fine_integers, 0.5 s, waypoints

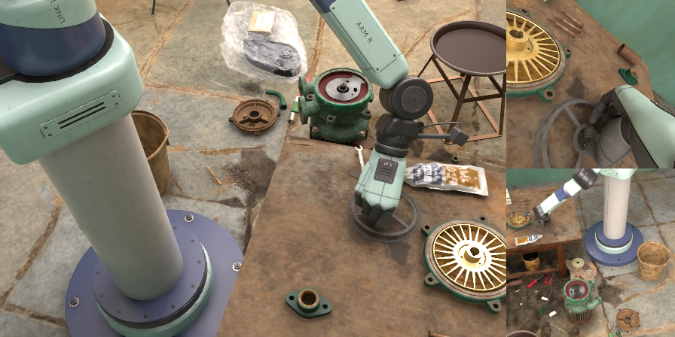R 397 -343 411, 0 0 -100, -84 -54 0, 0, tips 18 37 106, 19 55 108, 7 44 64, -10 42 57, -22 41 52. Camera -54 -648 1187, 32 55 -77, 82 -57 -6
39730,-34291,41121,27574,-15037,29,0,1784,3723,10617,1870,5494,10781,677,4427,6389,-1017,4210,5730,-2160,4120,5206

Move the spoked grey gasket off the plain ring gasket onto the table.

39866,-34225,41916,27576,-15027,19,0,1786,3930,10506,1888,5262,10670,677,4433,6659,-1019,4134,5964,-2084,4079,5329
